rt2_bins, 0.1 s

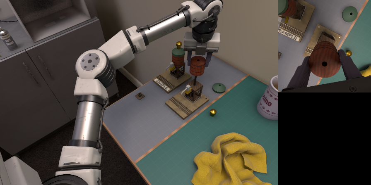R 829 178 210, 7 5 -100, 61 -79 0, 53. Base. Camera 335 -157 699, 36 57 -74, 77 -63 -10

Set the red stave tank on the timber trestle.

0 128 128 120 128 128 128 139 128 128 128
